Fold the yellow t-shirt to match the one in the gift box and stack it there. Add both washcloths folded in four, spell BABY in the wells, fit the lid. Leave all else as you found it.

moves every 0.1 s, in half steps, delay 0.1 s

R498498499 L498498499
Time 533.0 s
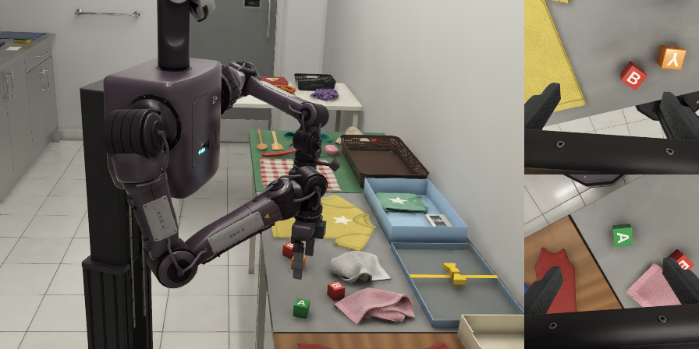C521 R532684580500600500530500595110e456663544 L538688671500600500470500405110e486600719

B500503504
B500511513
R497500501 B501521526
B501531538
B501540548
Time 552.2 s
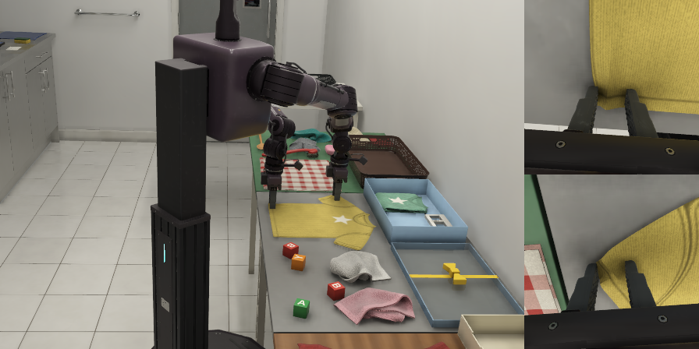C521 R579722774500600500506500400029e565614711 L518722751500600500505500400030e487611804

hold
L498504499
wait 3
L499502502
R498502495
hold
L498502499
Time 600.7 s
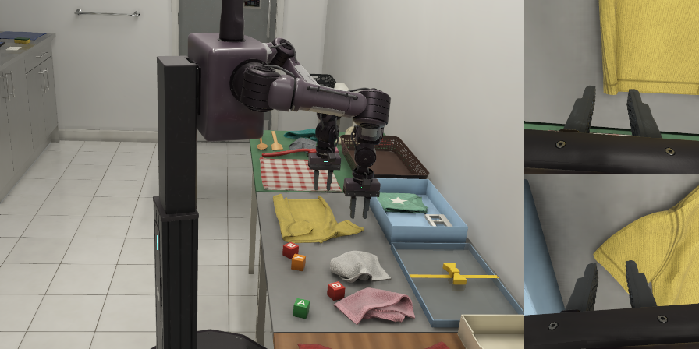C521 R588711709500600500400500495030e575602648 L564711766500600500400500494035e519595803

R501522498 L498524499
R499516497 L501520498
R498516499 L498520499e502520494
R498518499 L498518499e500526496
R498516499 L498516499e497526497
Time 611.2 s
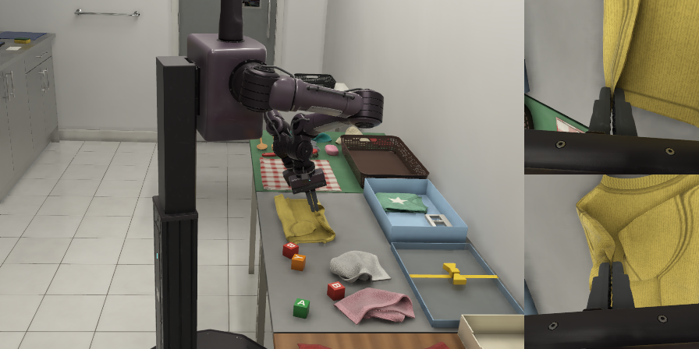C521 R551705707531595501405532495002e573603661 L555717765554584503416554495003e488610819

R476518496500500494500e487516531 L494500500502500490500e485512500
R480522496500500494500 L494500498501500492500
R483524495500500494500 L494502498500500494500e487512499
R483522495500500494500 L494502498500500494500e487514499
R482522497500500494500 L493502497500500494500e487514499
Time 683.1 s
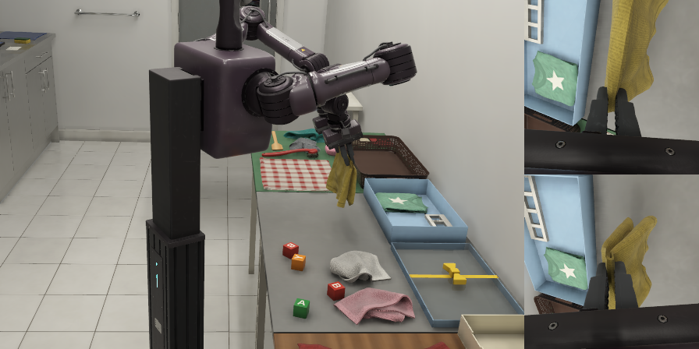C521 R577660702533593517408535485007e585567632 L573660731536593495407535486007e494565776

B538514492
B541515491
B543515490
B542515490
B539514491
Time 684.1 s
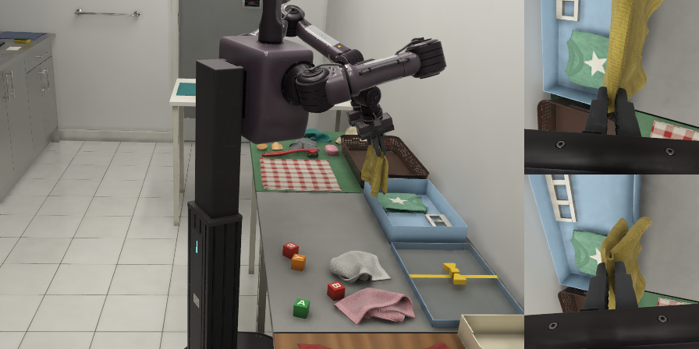C521 R606661729533593514407535491007e609567657 L604661757535593493406534491007e527565806

hold
hold
hold
hold
hold
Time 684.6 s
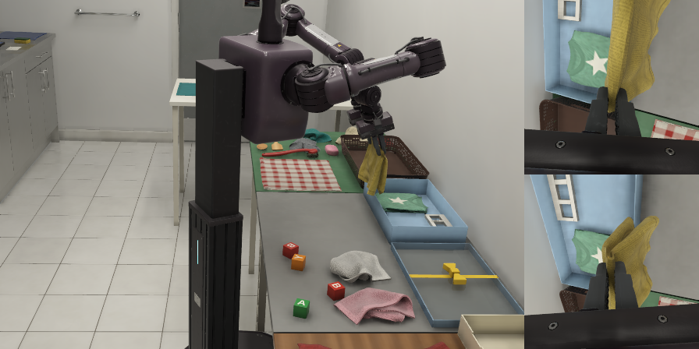C521 R606660728534593514407535491007e610567657 L604660757535593493407535492007e528565807

hold
hold
hold
hold
hold
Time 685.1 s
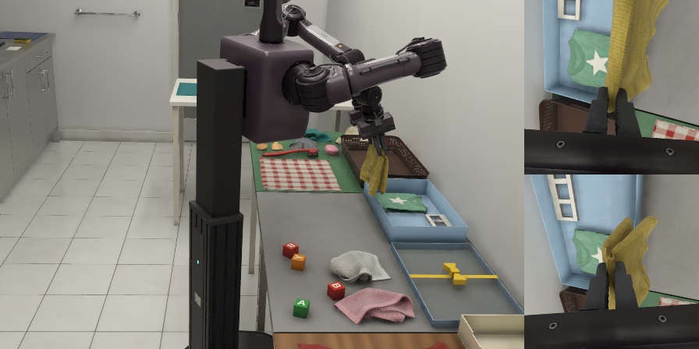C521 R606660729534593514407535491007e610567657 L604661757535593493407535492007e528565807

hold
hold
hold
hold
hold
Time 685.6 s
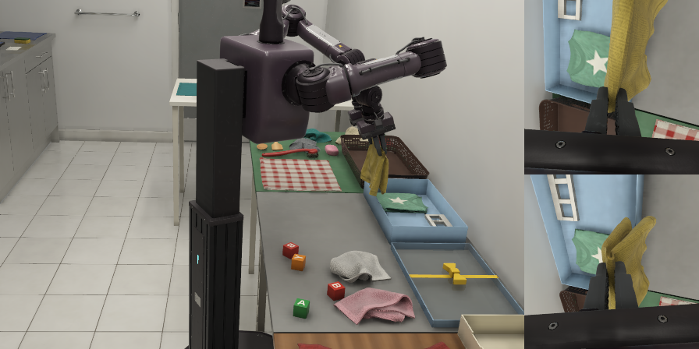C521 R607661729534593514407535491007e610567657 L604661757535593493407535492007e528565807

hold
hold
hold
hold
hold
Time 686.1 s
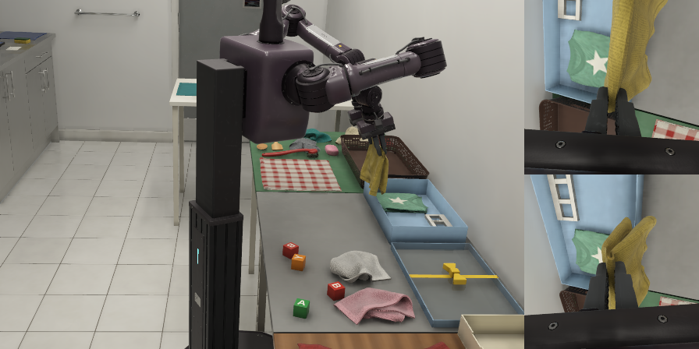C521 R607660729534593514407535491007e610567657 L604661757535593493407535492007e528565807

hold
hold
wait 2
R517500511 L517500511501500498500
R536500523501502498500 L536500523
R543502526500502496500 L543502526500502496500
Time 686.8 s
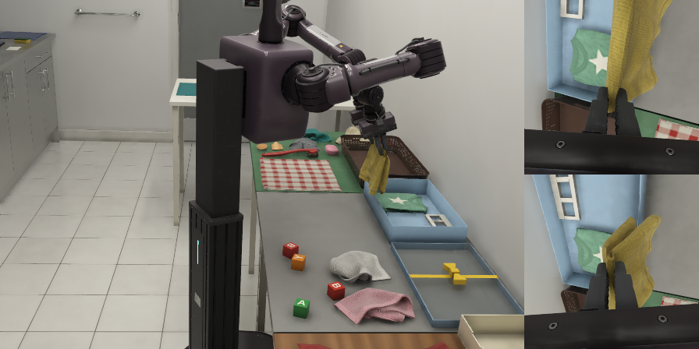C521 R609660731534593514407535491007e610568658 L607661759536593493407535492007e528566807

R543502526500502496500 L543502526
R541500527502502496500 L541500527502500496500
R541498527502502496500 L541498526502500496500
R541500526500502496500e497502523 L541500526500502496500e515506489
R541500526502502496500e497502523 L541500526500502496500
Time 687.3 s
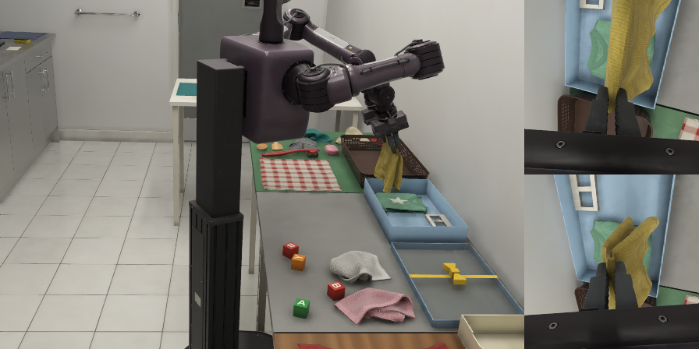C521 R622661738537592513408538493007e610570662 L619661766539592493408538492007e531568805

R541500527502502496500e497506523 L541500526502500496500
R542500524500502496500 L541502526502500496500
R544504520 L544504520500502496500
R544508514502502496500 L544506514500502494500
R545510507502502494500 L544510509
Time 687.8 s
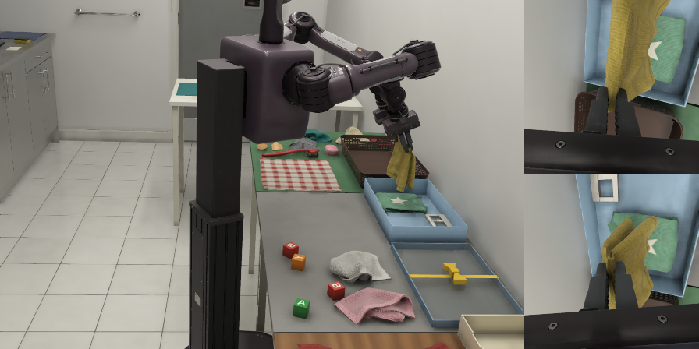C521 R634662745540591513409541494007e609571668 L632662773542591492409541494007e536571802

R545510507502500494500 L546510510502500496500
R545510507500500496500 L546510508502500496500
R544510509500502496500 L544510509500500494500
R543510511502502494500e498514521 L543510511
R543510511e497512518 L543510511500502496500
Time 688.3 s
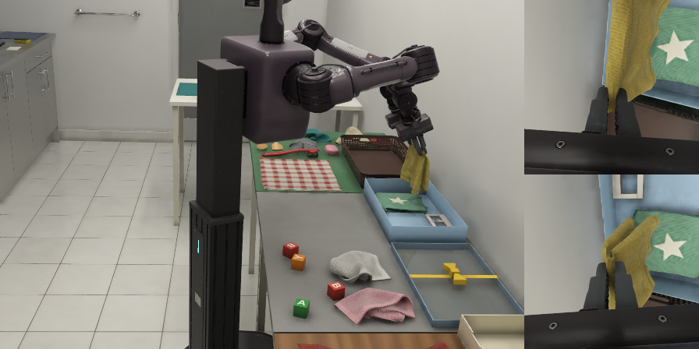C521 R647666748543589513411544494007e610574671 L645666776545589492411545494007e543576796

R544508509502502496500e495512522 L546508510502502494500
R542510509500502496500e495518524 L541510510
R531514504500500496500 L530514506500500496500
R517520501502500496500 L517520501
R511520500502500496500 L511520500502500496500
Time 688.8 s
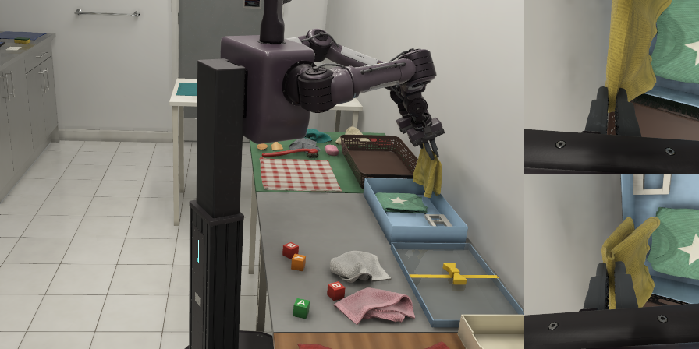C521 R658670750546588513412547495007e609578675 L656670779548588492412547495007e550583788

R511520500 L511518500502500496500
R513520499500502496500 L511520500
R513520499 L511522500501500498500
R513520499501500498500 L513520501500500496500
R512520498501500498500 L511518500500500496500
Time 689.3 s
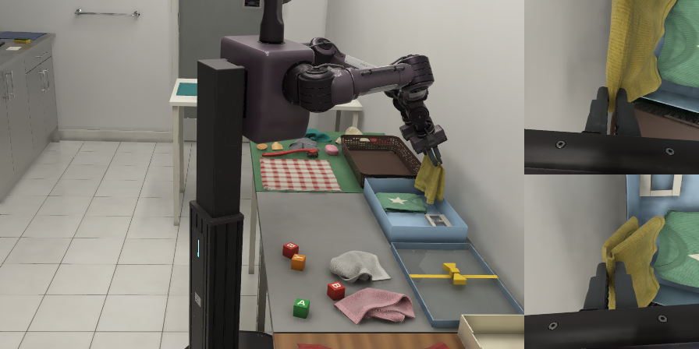C521 R662677751548587513413549495007e609583677 L661677779550586492413550495007e553591783

R501516498502500496500 L500516500502500496500
R492514499 L490512498502500496500
R490512498500500496500 L486512498500500496500
R490512498500500496500 L486512498
R489512500502500496500 L487512501501500498500
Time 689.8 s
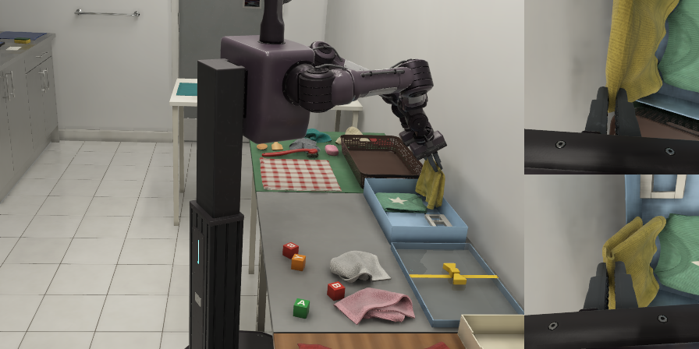C521 R662681751551585513415552495007e609585678 L661681779552585492415552495007e552593784

R487512499502502496500 L487512499502500496500
R482508497 L481508499
R474502496500500496500 L472504499500500496500
R471498497 L470498499
R471500497502500496500e497496507 L468500498500500496500e488490519
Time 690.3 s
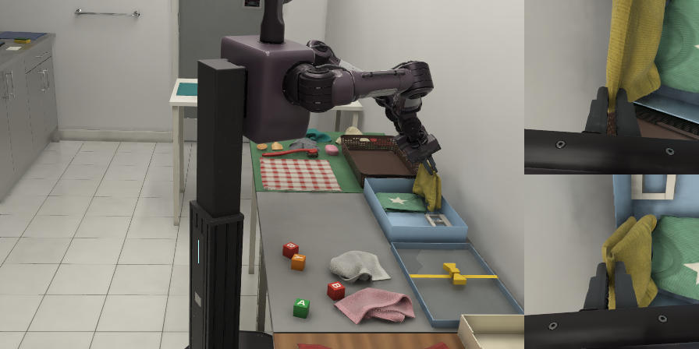C521 R658684750553584513416554495007e609587677 L656684779555583493416554495007e549593790

R471500497502500496500e498500506 L471500497e489494515
R471502497500500496500e496502505 L471500497502500496500e487498521
R472502495500500496500 L471502497e488500519
R473500498 L473502498499500497500e489500517
R484500498 L481500499
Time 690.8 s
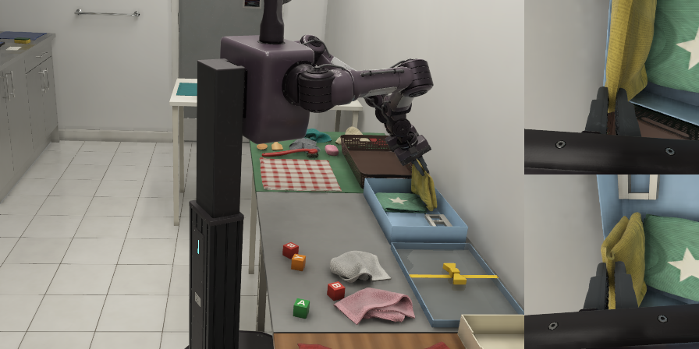C521 R650684750556582514418557495007e609585678 L649684778557582493418557495007e544590797

L491498501501500498500
hold
R499498497
R497498497501500498500
hold
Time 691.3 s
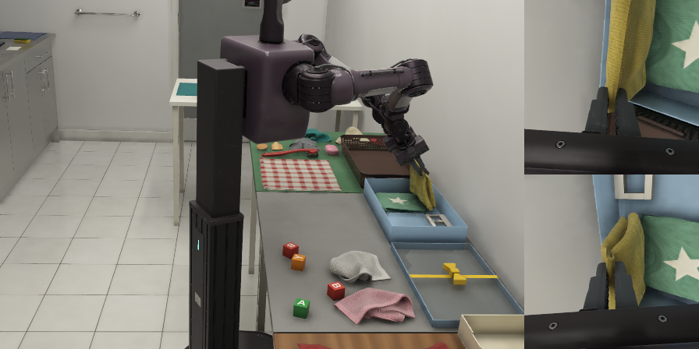C521 R649684750556582514418557495007e609585678 L647685778558581493418558495007e543589799

L498496499
R498498499
L498496499
hold
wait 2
R486502497 L486502498
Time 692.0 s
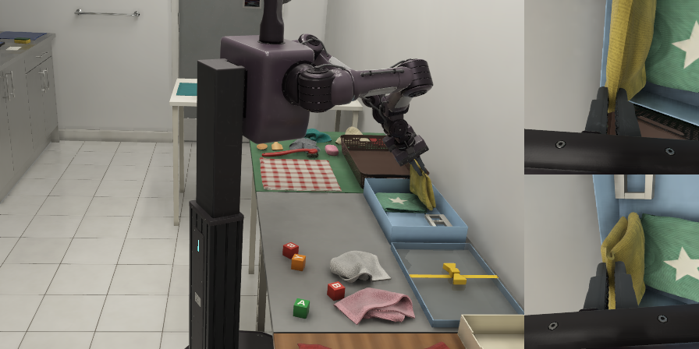C521 R649684750556581514418557495007e609585678 L647684778558581493418557495007e543589799

R476506496499502497500 L475506498e490512513
R471510497 L470508499499502497500e483522521
R470510499 L470510500
R471510497 L470510499501500498500
R474508496501500498500 L473510498501500498500
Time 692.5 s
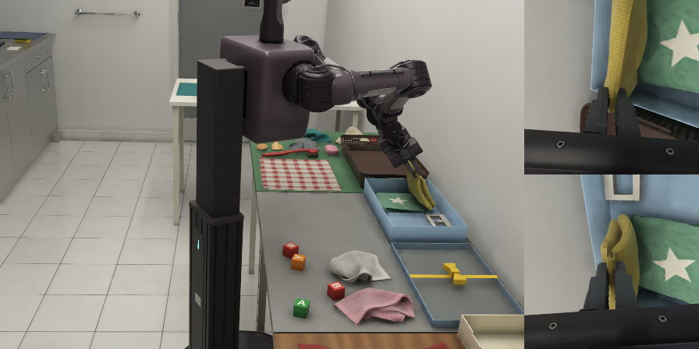C521 R643687750557581513419558495007e608587679 L641687778559581492419558495007e538591804

R476510495502500496500 L476512496501500498500
R476514495 L476514496502500496500
R476518496500502496500 L476516496
R477516497 L475518498499500497500
R477516497500500496500 L477516499500500496500
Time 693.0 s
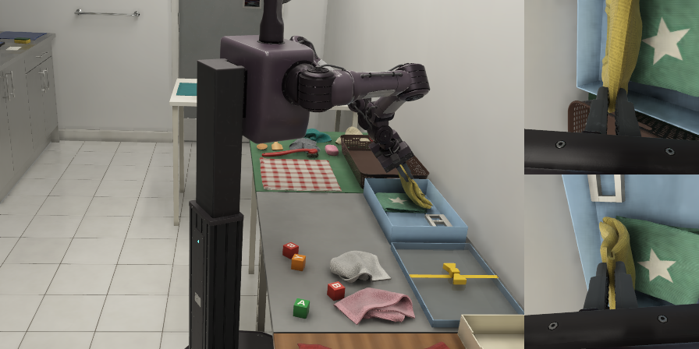C521 R637691749559579514420560496007e608590681 L635690778560580493420560496007e535593807

R476516496 L477516499
R478518495501500498500 L478516495501500498500
R483518495 L480518496501500498500
R483520495501500498500e492512514 L482520497
R482520497 L481522499501500498500e484530508
